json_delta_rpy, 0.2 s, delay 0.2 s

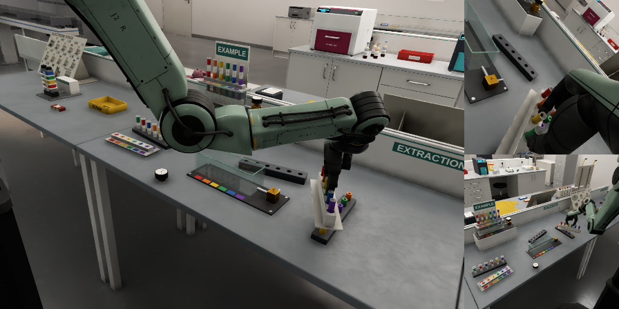R 596 -234 153, 1 -2 -100, 78 63 -1, 22, tips 19 28 149, 20 83 150, 8 54 76, -13 52 67. Base. Camera -93 -591 587, 61 65 -45, 75 -66 5

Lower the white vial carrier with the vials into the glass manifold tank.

{"arm": {"position": {"x": -5.3, "y": 38.4, "z": 7.5}, "rotation": {"roll": 0.0, "pitch": -0.1, "yaw": 7.4}, "grip": 0.06}}
